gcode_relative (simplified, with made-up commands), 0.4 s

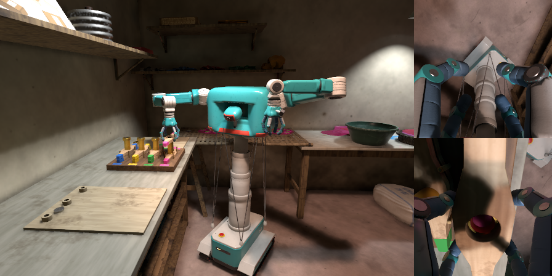R 438 -253 148, 1 0 -100, 26 97 0, 75, tips 0 -44 123, 45 0 123, 0 44 123, -44 0 123. L 342 332 238, -1 0 -100, 100 -4 -1, 45, tips 0 29 124, 30 0 123, 0 -29 123, -30 0 123. Base. Camera 1441 699 499, -80 -55 -25, -56 83 -1

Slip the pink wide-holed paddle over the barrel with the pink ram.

T1 G91 G1 X-1.0 Y-0.5 Z-28.5 A0.0 B0.0 C0.0 S60.1
T1 M100 (ring) -1.0 0.0 0.0
T2 G91 G1 X0.0 Y0.0 Z0.0 A0.0 B0.0 C0.0 S45.0
